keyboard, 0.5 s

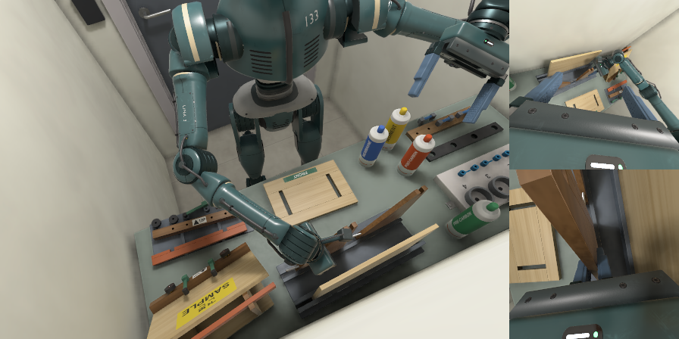R 108 743 188, 36 92 17, 42 0 -91, 12. L 307 401 359, -45 59 -67, -89 -38 27, 110. Base. Camera 842, -8 86 51, 100 10 0

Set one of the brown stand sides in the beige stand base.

R> a1 r15 x12
